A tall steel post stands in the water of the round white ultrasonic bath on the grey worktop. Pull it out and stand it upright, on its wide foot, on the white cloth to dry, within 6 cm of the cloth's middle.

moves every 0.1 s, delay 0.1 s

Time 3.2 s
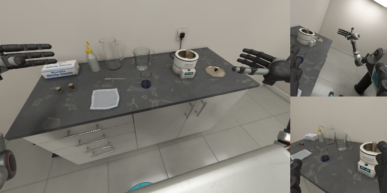C548 R595557355424507565565503576126t500425645i523574647m500574647r477574647e621616267 L422533322596507528529465411126t500576645i523426647m500426647r477426647e372602266

hold
Ri500503499r500503499
Ri500511495r500511495
Ri500517491r500517491
Ri500521487r500521487
Ri500516489r500516489
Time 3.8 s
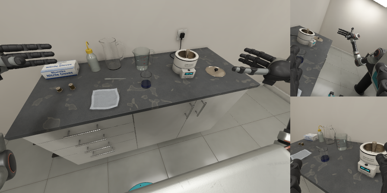C548 R595557355424507565565503576126t500425645i523586641m500574647r477586641e621616267 L422533322596507528529465411126t500576645i523426647m500426647r477426647e372602266

Ri500511492r500511492
Ri500507495r500507495
Ri500505496r500505496
Rt500501500
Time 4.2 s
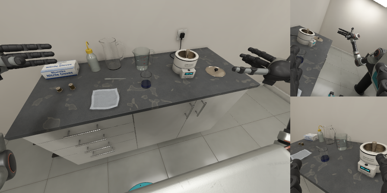C548 R595557355424507565565503576126t500424645i523602630m500574647r477602630e621616267 L422533322596507528529465411126t500576645i523426647m500426647r477426647e372602266

R498500505499502500500t500506500m500494500
R496501512497504499500t500512500m500489500
R492502521496507498500t500511500m500489500
R489504530494510497500t500510499m500490499
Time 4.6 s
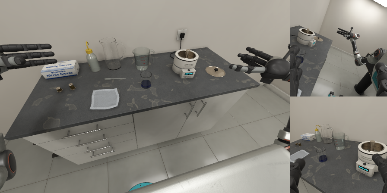C548 R594557359427510568568505573115t500433646i523600632m500565647r477600632e622616268 L422533322596507528529465411126t500576645i523426647m500426647r477426647e372602266

R487504536492513496500t500508499m500489499
R486504538492514496500t500506500m500489500
R485505538492514496500t500506500m500488500
R485506538492514496500t500506500m500487500
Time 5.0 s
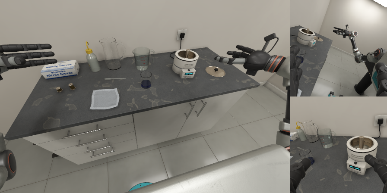C548 R588559375442522578581508558093t500441645i523600632m500552647r477600632e627609273 L422533322596507528529465411126t500576645i523426647m500426647r477426647e372602266

R485506539492514496500t500508500m500488500e514470525
R485507539491514496500t500509500m500488500e512467529
R485507539491514496500t500509500m500495500e509464533
R485507539492514496500t500509500m500495500e502466537
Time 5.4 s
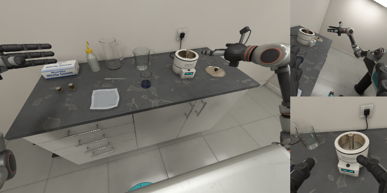C548 R582563392460536584592509539071t500449645i523600632m500538647r477600632e634596283 L422533322596507528529465411126t500576645i523426647m500426647r477426647e372602266

R486508539492514496500t500509500m500496500e492475541
R487510538492514496500t500509500e480486545
R487511539492514495500t500510500e470494547
R487511539491514495500t500503499i500503498m500493499r500503498e464497546
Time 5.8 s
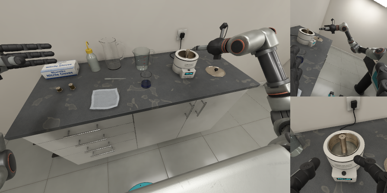C548 R576567409481548585598507518057t500459645i523600632m500534647r477600632e630585301 L422533322596507528529465411126t500576645i523426647m500426647r477426647e372602266

R489512537492514496500t500512498i500500499m500479495r500500499e463497542
R491514535493513496500t500503500i500503497m500501500r500503498e464497536
R494513528494510497500
R496510519495508498500
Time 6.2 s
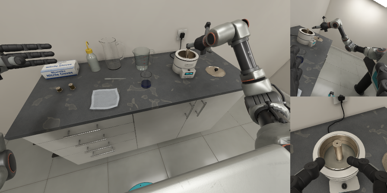C548 R572573425500559581600502499041t500466645i523601630m500525645r477601630e615584319 L422533322596507528529465411126t500576645i523426647m500426647r477426647e372602266

R498506510
R500502504499502499500
hold
hold
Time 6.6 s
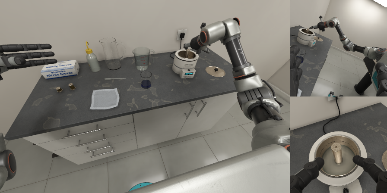C548 R572575429506562578600500492050t500465645i523603629m500533646r477602629e609583324 L422533322596507528529465411126t500576645i523426647m500426647r477426647e372602266

R499501501t500501500
R498507506t500505500m500495500
R497513512
R498517517t500505500
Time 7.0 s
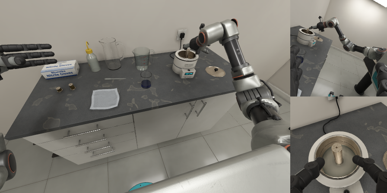C548 R571577431506562578600500492046t500467645i523603629m500531646r477602629e608583325 L422533322596507528529465411126t500576645i523426647m500426647r477426647e372602266

R500518520t500506500m500495500
R500515517t500506500m500495500
R501510513501500500500t500506500m500495500
R501505508t500506500m500495500
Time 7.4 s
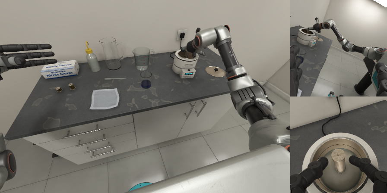C548 R571584439506562578600500492034t500473645i523603629m500525646r477602629e604584326 L422534322596507528529465411126t500576645i523426647m500426647r477426647e372602266

R500503504t500506500m500496500
Rt500506500m500496500
Rt500506500m500496500
Rt500501500m500496500
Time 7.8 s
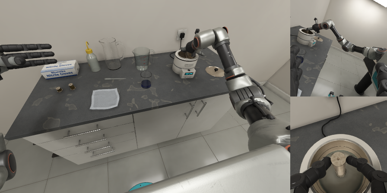C548 R571586441506561579600500493024t500479645i523603629m500520646r477602629e603585327 L422534322596507528529465411126t500576645i523426647m500426647r477426647e372602266

Rt500505498i500499501m500494498
Rt500515494i500495504m500478491r500496504
Rt500525488i500494505m500465481r500494505
Rt500528486i500494505m500462478r500494505
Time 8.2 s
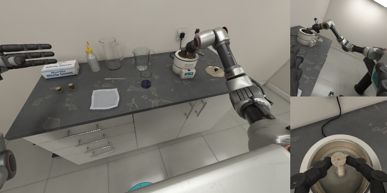C548 R571586440506561579600500493019t500481645i523600631m500518646r477601631e603585327 L422534322596507528529465411126t500576645i523426647m500426647r477426647e372602266

Rt500528486i500494505m500462478r500494505
R500498499i500494505r500494505
R500495500i500493505r500493505
R500487500i500493504
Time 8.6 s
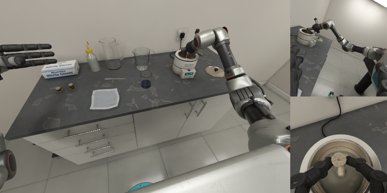C548 R571586440506562579600500492018t500482644i523593637m500518646r477594637e603584327 L422534322596507528529465411126t500576645i523426647m500426647r477426647e372602266

R500478499i500493504
R500465498i500493504r500496503e495488508
R499458499i500493504r500495503e494482511
R499462499i500494503r500497502e499476510
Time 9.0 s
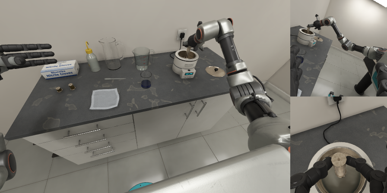C548 R571574440506562579600500493018t500482644i523585642m500518646r477588640e602581329 L422533322596507528529465411126t500576645i523426647m500426647r477426647e372602266

R500470499r500499500e503477506
R501483499i500497501r500499500e503486503
hold
R500499500i500498501r500497502
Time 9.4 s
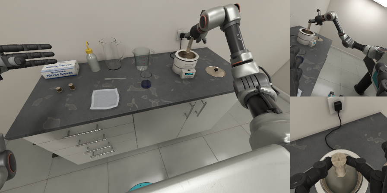C548 R571564440506562578600500492018t500482644i523579644m500518646r477585642e602572332 L422533322596507528529465411126t500576645i523426647m500426647r477426647e372602266

Rr500496502
hold
hold
hold
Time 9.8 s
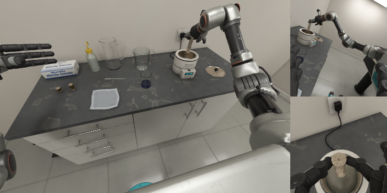C548 R571564440506562579600500492018t500482644i523578645m500518646r477581644e602572332 L422533322596507528529465411126t500576645i523426647m500426647r477426647e372602266

R499498499r500498501
hold
hold
hold
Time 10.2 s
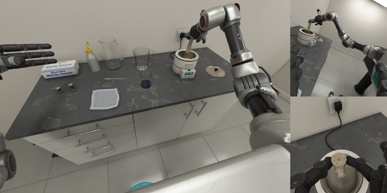C548 R571564440506562579600500492018t500482644i523578645m500518646r477579645e602572332 L422533322596507528529465411126t500576645i523426647m500426647r477426647e372602266

R490499496500498500500
R479499494500497500500
R467499492500495500500
R458498490500493500500
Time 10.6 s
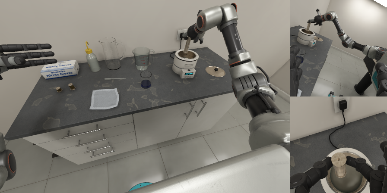C548 R565564439503562579600500496018t500482644i523578645m500518646r477579645e601573332 L422533322596507528529465411126t500576645i523426647m500426647r477426647e372602266

R453499487500493500500
R450499486500492500500e481506507
R449499486500491500500e479506507
R450499485500492500500e479504507
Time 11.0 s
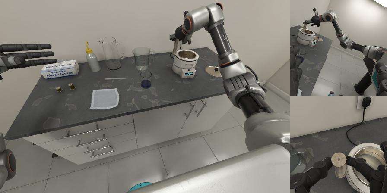C548 R544564433494561579600500508018t500482644i523578645m500518646r477579645e594574335 L422533322596507528529465411126t500576645i523426647m500426647r477426647e372602266

R450498483500492500500e480504506
R450498482500491500500
R452499482500492501500
R452499480500492501500
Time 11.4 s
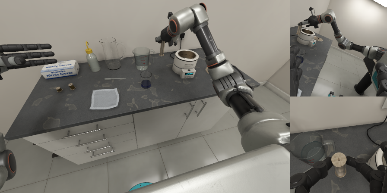C548 R524564427486561578598499519018t500482644i523578645m500518646r477579645e585576338 L422533322596507528529465411126t500576645i523426647m500426647r477426647e372602266

R452499478500491500500e477503505
R453499477500491500500e476504504
R454499475499492500500e477503503
R455499474500492500500e477501503
